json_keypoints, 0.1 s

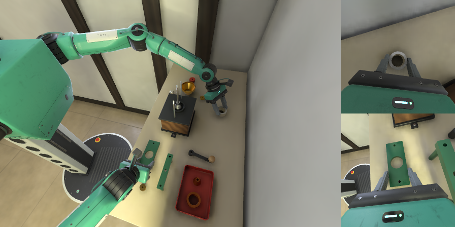R 520 -155 816, 15 63 -77, 97 -23 0, 55. L 877 130 832, 40 -40 -82, -70 -72 1, 50. Base. Camera 688 -379 1474, -9 60 -80, 100 7 -6
{"right": {"points": [501.5, -229.9, 908.0, 483.2, -146.1, 816.1, 556.2, -163.7, 816.3]}, "left": {"points": [828.2, 177.4, 930.9, 852.4, 104.5, 832.4, 900.9, 154.6, 831.9]}, "base": [0.0, 0.0, 0.000]}

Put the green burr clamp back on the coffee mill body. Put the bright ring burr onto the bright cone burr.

{"right": {"points": [501.4, -229.9, 907.1, 487.9, -147.2, 815.2, 551.4, -162.5, 815.3]}, "left": {"points": [825.9, 176.5, 973.2, 844.0, 107.5, 872.2, 889.7, 146.1, 871.7]}, "base": [0.1, 0.0, 0.000]}
